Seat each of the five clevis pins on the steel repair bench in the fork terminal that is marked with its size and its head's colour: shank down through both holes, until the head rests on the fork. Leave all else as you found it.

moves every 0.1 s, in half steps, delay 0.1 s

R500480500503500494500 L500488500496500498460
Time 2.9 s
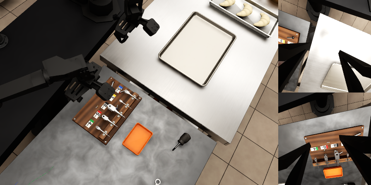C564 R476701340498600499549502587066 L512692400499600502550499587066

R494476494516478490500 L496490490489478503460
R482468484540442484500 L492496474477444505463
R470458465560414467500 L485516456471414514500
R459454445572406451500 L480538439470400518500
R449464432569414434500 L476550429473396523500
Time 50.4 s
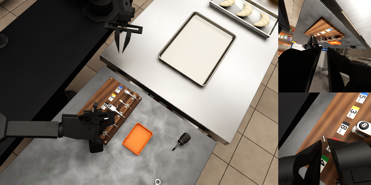C564 R482725329489584553597499522013 L507698385495556417600496491012

R500498506
R500498506501500499500
R500496506
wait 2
R500496506501498499486
hold
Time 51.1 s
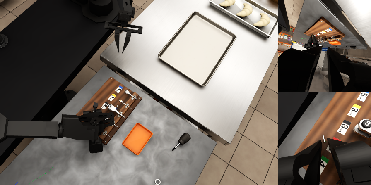C564 R482726329489584553598499522013 L507698385495556417600496491012

hold
hold
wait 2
R504460496502486479505
R510428487504474458500 L501482499
R513412479504454429500
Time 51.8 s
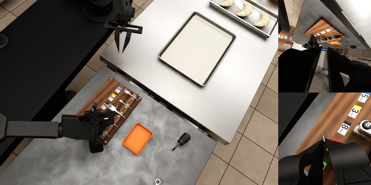C564 R482725329490584554595492529005 L507698385495556417600496491012

R516408473502440410500
R515422472495432399500
R512434475487430396500
R510436476480430398500
R509436478473430396500
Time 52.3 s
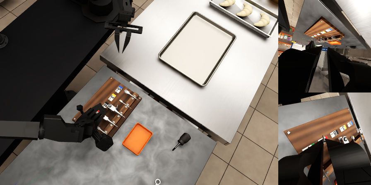C564 R485715324518583553548446569005 L507698385495556417600496491012

R509436478464432399500
R509438478457434400500
R509440478448436406500
R508444479443438408500
R509450480437442414500
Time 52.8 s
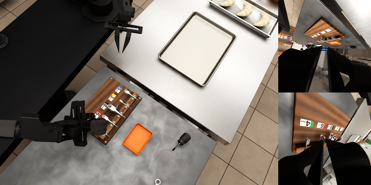C564 R487709319547576544471466589005 L507698385495556417600496491012

R509458478437448422500
R509474480455464444500
R509488483477482467500
R507496487
R506500489502500493500
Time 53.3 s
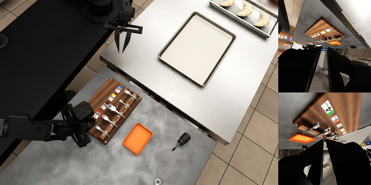C564 R488708316562569537443507582005 L507698385495556417600496491012

R506512492501502499500
R506524494500502503500
R503522497
R503510497501500501500
R501500499
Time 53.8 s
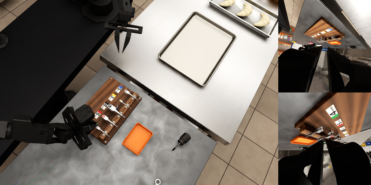C564 R489712315561570537443506582005 L507698385495556417600496491012

hold
hold
R503500497501500499500
R502504496500498500500
R502508496500496500500
R500506494
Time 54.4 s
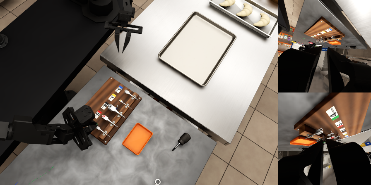C564 R489713315560570538442506581005 L507698385495556417600496491012

R502502496503498500500
hold
R501498499
hold
R501498499
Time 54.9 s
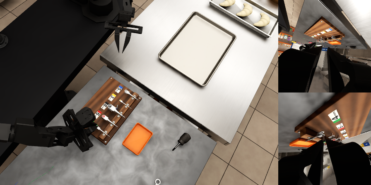C564 R489715315559570539441505580005 L507698385495556417600496491012

R501500499
hold
R501500499
hold
hold
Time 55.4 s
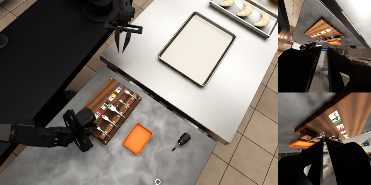C564 R489715315559570540440505580005 L507698385495556417600496491012

hold
R501500499500500497506
R500504497
R500506497
R502506496
R503504497
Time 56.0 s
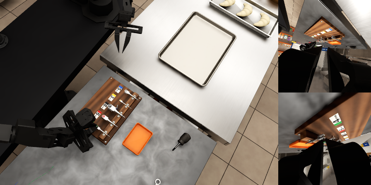C564 R488717315559570540440506580005 L507698385495556417600496491012

hold
R503500497500502500500
hold
hold
R501500499499500499510
